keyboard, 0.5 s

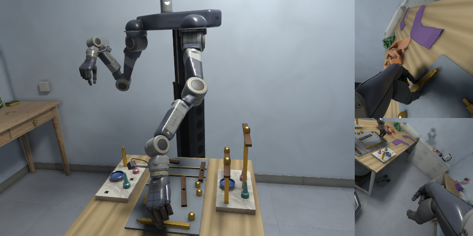R -495 278 1421, 0 100 1, -21 1 -98, 15, tips 15 26 124, 15 68 125, 6 43 74, -10 41 66, -21 39 59. L -77 581 645, 24 97 -5, 22 0 97, 11, tips 14 -29 125, 15 -65 125, 7 -44 74, -10 -40 66, -21 -39 60. Base. Camera 605, -2 34 94, 100 5 0

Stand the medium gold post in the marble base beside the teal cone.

L> x11 thumb 0 -5 -1 index 1 6 0
